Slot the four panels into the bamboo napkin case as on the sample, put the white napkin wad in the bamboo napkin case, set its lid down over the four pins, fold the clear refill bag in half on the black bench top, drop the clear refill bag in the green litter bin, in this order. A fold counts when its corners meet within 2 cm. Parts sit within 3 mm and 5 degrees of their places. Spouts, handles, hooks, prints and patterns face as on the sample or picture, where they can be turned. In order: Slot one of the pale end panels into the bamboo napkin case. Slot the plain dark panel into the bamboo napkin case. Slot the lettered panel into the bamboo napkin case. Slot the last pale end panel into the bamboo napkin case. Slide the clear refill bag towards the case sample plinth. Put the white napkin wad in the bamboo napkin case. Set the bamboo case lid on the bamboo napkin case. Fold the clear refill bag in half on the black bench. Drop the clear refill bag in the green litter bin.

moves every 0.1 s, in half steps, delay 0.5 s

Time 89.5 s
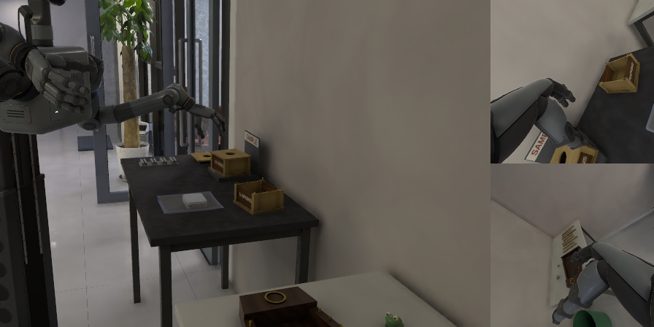C516 R409529514593527524512540409096t517487622i529606623m506607625r482607621e296565514 L465601729530594515406526522066t516495623i527412625m506412624r484412621e343586726

B462500493
B473500493
B484500497
B495500501
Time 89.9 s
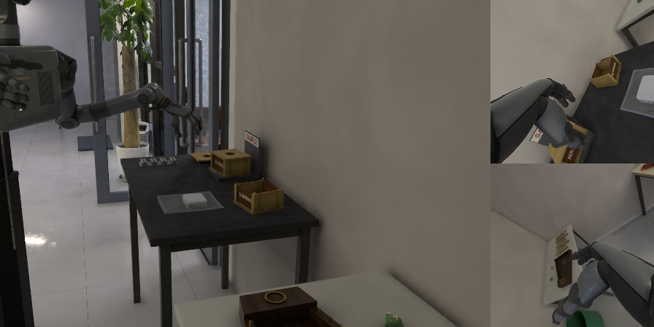C516 R374528518594527520508540409096t517487622i529606623m506607625r482607621e259565524 L438601731531594514407527526066t516495623i527412625m506412624r484412621e314586733

B500500510
B501500523
R504500501 L501502503 B501500538
L494500504500498500500 B500500550
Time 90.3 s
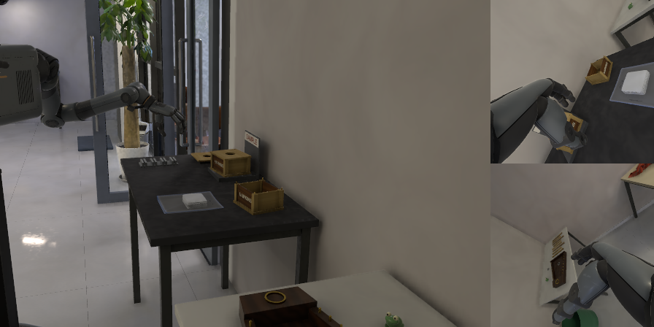C516 R357528521595527518507540408096t517487622i529606623m506607625r482607621e244565528 L425600733531594513408527527066t516495623i527412625m506412624r484412621e304586736

R499498504 L494500504 B500500559
B500500566
L501500503 B500500572
L502500501 B500500576
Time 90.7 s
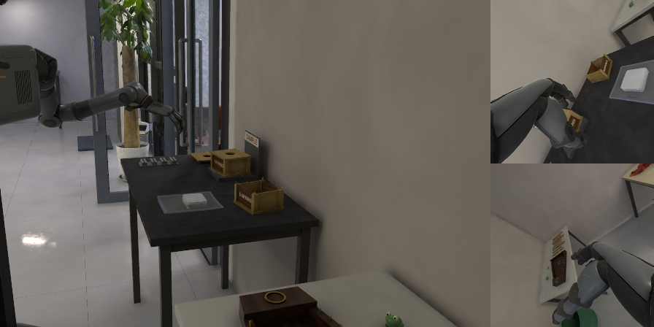C516 R363529524594527522510540409096t517487622i529606623m506607625r482607621e251565526 L422601738530594515406526524066t516495623i527412625m506412624r484412621e298586737

R499500502 B500500576
B500500574
B500500570
B500500563
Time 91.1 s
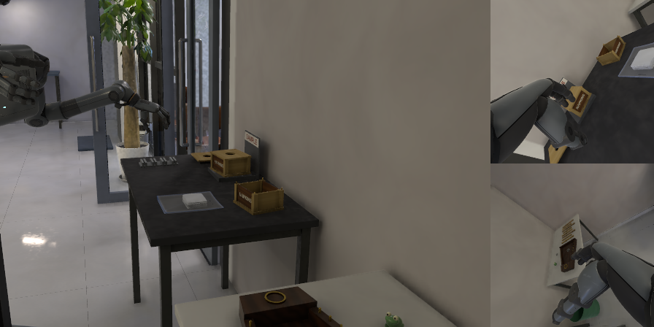C516 R382528540588527539527540412096t517487622i529606623m506607625r482607621e274565521 L401601762527594520404526505066t516495623i527412625m506412624r484412621e279587738

B500500554
B500500543
R499500497 B500500531
L503500499 B500500517
